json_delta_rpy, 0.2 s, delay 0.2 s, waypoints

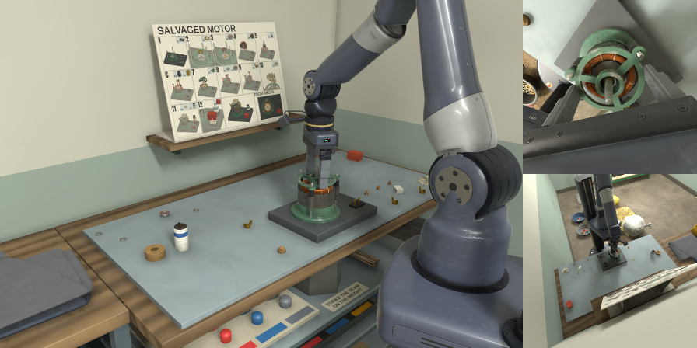R 409 -169 135, 0 1 -100, 64 -77 0, 93. Base. Camera 39 766 514, 46 -82 -35, -87 -49 0

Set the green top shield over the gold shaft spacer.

{"arm": {"position": {"x": -0.2, "y": -0.5, "z": -1.0}, "rotation": {"roll": -0.5, "pitch": 0.0, "yaw": 0.1}, "grip": 0.95}, "base": {"forward": 0.0, "left": -0.2, "turn_left": 0.0}}
